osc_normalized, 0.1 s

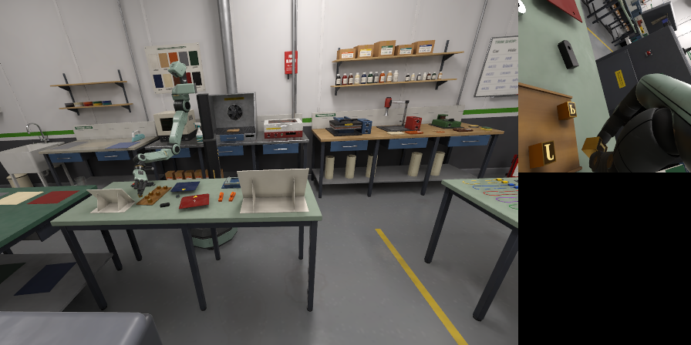R 367 661 75, 30 34 -89, -49 86 15, 3, tips 19 40 148, 21 71 150, 8 53 79, -14 49 71. Base. Camera -248 2131 730, -14 -91 -38, -98 18 -6

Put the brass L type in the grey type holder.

[0.040, -0.090, 0.024, 0.103, 0.087, -0.151, 1.00, 0.000, 0.000, 0.000, 0.000, 0.000, 0.000, 0.000, 0.006, -0.006, 0.000, 0.005, -0.012, 0.000, 0.000, 0.000]
